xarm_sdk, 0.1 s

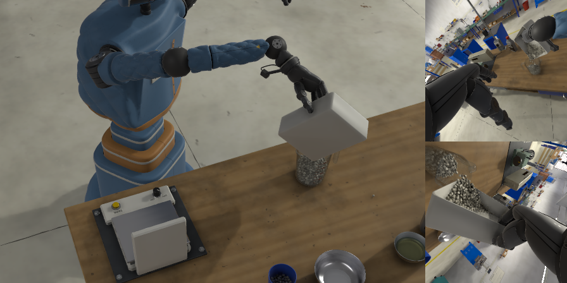R 784 -165 1167, 52 -78 -35, 72 62 -31, 0, tips 11 39 123, 24 50 123, 6 55 126, -14 63 122. L 502 139 1311, 0 0 -100, -100 0 0, 96, tips 17 13 122, 29 -106 123, 6 -107 125, -18 -107 121. Camera 1144 -1493 2390, -32 62 -71, 88 47 1
right.set_servo_cartesian([783.6, -164.8, 1167.1, -138.3, 61.8, 169.2])
right.set_gripper_position(0)
right.move_thumb(10.8, 39.4, 123.3)
right.move_index(23.8, 50.5, 122.7)
right.move_middle(5.6, 55.1, 125.9)
right.move_ring(-14.0, 63.1, 121.9)
left.set_servo_cartesian([501.5, 138.9, 1310.5, 179.9, 0.0, -90.0])
left.set_gripper_position(850)
left.move_thumb(16.9, 12.6, 122.0)
left.move_index(29.1, -106.0, 123.5)
left.move_middle(5.6, -106.9, 124.6)
left.move_ring(-18.0, -107.0, 121.0)

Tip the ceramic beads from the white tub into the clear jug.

right.set_servo_cartesian([783.1, -164.2, 1168.5, -138.5, 62.1, 169.1])
right.set_gripper_position(5)
right.move_thumb(21.7, 75.8, 104.4)
right.move_index(22.8, 35.6, 114.9)
right.move_middle(5.6, 42.4, 119.0)
right.move_ring(-13.7, 54.4, 119.1)
left.set_servo_cartesian([501.2, 138.9, 1310.7, 179.9, 0.0, -90.0])
